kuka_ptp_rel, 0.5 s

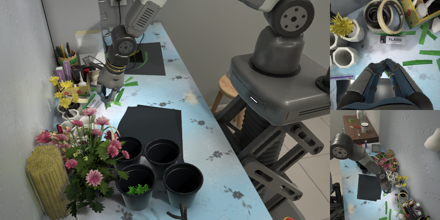R joints 19 57 87 -20 15 166, 505 -184 61, 32 -20 -93, -93 -26 -26, 0, tips 0 -2 124, 7 0 127, 0 7 122, -8 0 123. Torso joints 234. Camera 563 639 628, -24 -76 -61, -95 31 0

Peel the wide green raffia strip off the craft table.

PTP_REL {A1 -0.12, A2 -3.47, A3 4.13, A4 0.45, A5 -0.56, A6 -1.24}
GRIP(0.4)
